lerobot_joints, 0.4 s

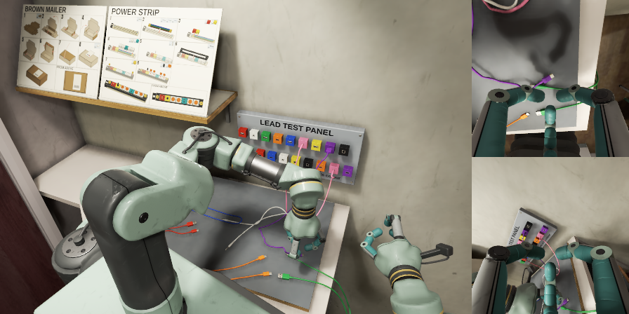R joints 72 60 -92 132 -3 -53 -73, 556 -160 206, 88 45 -12, -11 -6 -99, 20, tips 0 -18 132, 15 9 133, -16 9 132. L joints 94 15 -105 94 -114 90 -1, 492 26 61, 0 0 -100, 61 -79 0, 21, tips 0 19 133, 16 -9 133, -16 -9 132. Torso joints 326. Base. Camera -78 -221 799, 65 52 -56, 60 -80 -6
{"right_j1.pos": 71.6, "right_j2.pos": 60.4, "right_j3.pos": -92.4, "right_j4.pos": 131.8, "right_j5.pos": -2.9, "right_j6.pos": -52.7, "right_j7.pos": -72.7, "right_grip.pos": 14, "right_thumb_x.pos": 0.0, "right_thumb_y.pos": -18.1, "right_thumb_z.pos": 132.4, "right_index_x.pos": 15.1, "right_index_y.pos": 8.6, "right_index_z.pos": 132.5, "right_middle_x.pos": -15.9, "right_middle_y.pos": 9.1, "right_middle_z.pos": 132.4, "left_j1.pos": 93.8, "left_j2.pos": 15.4, "left_j3.pos": -105.0, "left_j4.pos": 93.9, "left_j5.pos": -114.3, "left_j6.pos": 90.2, "left_j7.pos": -1.1, "left_grip.pos": 15, "left_thumb_x.pos": 0.0, "left_thumb_y.pos": 18.6, "left_thumb_z.pos": 132.8, "left_index_x.pos": 15.7, "left_index_y.pos": -9.2, "left_index_z.pos": 132.8, "left_middle_x.pos": -15.8, "left_middle_y.pos": -9.1, "left_middle_z.pos": 132.5, "t1.pos": 326.1, "forward.pos": 0.0, "left.pos": 0.0, "turn_left.pos": 0.0}

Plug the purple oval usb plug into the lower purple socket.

{"right_j1.pos": 71.6, "right_j2.pos": 60.3, "right_j3.pos": -92.4, "right_j4.pos": 131.8, "right_j5.pos": -2.9, "right_j6.pos": -52.7, "right_j7.pos": -72.7, "right_grip.pos": 14, "right_thumb_x.pos": 0.0, "right_thumb_y.pos": -18.6, "right_thumb_z.pos": 132.5, "right_index_x.pos": 15.2, "right_index_y.pos": 8.7, "right_index_z.pos": 132.5, "right_middle_x.pos": -16.0, "right_middle_y.pos": 9.2, "right_middle_z.pos": 132.3, "left_j1.pos": 93.8, "left_j2.pos": 14.8, "left_j3.pos": -105.2, "left_j4.pos": 93.6, "left_j5.pos": -114.1, "left_j6.pos": 90.0, "left_j7.pos": -2.7, "left_grip.pos": 15, "left_thumb_x.pos": 0.0, "left_thumb_y.pos": 18.6, "left_thumb_z.pos": 132.8, "left_index_x.pos": 16.3, "left_index_y.pos": -8.8, "left_index_z.pos": 132.6, "left_middle_x.pos": -16.4, "left_middle_y.pos": -8.8, "left_middle_z.pos": 132.5, "t1.pos": 326.1, "forward.pos": 0.0, "left.pos": 0.0, "turn_left.pos": 0.0}
